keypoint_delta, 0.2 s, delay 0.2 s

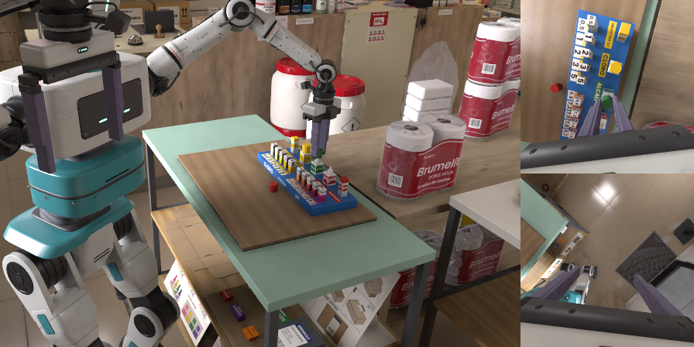R -259 330 720, 0 100 0, -49 0 -87, 128. L 206 675 1488, 0 100 0, 71 1 70, 25. Base. Camera 788, 1 45 89, 100 -3 0

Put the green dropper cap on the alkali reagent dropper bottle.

R500500500 L501512500494501494505501508 B500500500
